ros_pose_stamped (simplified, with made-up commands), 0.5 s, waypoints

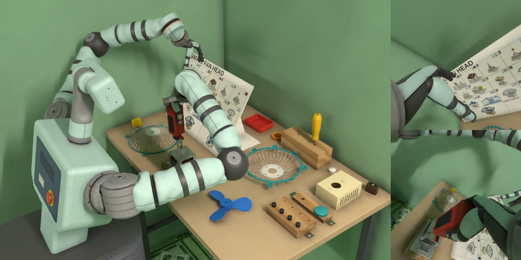R 430 26 240, -5 1 -100, 15 99 0, 35, tips 5 14 104, 21 60 105, 7 65 104. L 631 219 313, 0 0 -100, -94 -34 0, 81, tips 13 10 103, 18 -89 104, 3 -90 105. Base. Camera -168 -1111 1006, 43 73 -54, 84 -54 -5
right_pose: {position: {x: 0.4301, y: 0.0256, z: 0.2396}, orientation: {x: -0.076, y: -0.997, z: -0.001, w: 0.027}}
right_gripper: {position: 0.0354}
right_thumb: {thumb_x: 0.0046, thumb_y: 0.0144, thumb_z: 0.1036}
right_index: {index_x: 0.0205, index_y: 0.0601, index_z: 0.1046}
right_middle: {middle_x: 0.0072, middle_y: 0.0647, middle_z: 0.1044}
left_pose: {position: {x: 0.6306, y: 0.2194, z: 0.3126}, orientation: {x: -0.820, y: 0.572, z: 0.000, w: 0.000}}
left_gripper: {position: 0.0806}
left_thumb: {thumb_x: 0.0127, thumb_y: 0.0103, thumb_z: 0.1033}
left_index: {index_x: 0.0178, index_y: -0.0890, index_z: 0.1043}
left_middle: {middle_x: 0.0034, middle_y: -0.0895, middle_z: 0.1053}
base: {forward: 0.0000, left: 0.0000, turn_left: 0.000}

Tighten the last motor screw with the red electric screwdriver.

right_pose: {position: {x: 0.4330, y: 0.0251, z: 0.2397}, orientation: {x: -0.087, y: -0.996, z: 0.003, w: 0.023}}
right_gripper: {position: 0.0199}
right_thumb: {thumb_x: 0.0263, thumb_y: 0.0474, thumb_z: 0.0926}
right_index: {index_x: 0.0172, index_y: 0.0459, index_z: 0.1008}
right_middle: {middle_x: 0.0042, middle_y: 0.0437, middle_z: 0.0974}
left_pose: {position: {x: 0.6314, y: 0.2199, z: 0.3124}, orientation: {x: -0.818, y: 0.575, z: 0.000, w: -0.002}}
base: {forward: -0.0004, left: -0.0002, turn_left: 0.000}
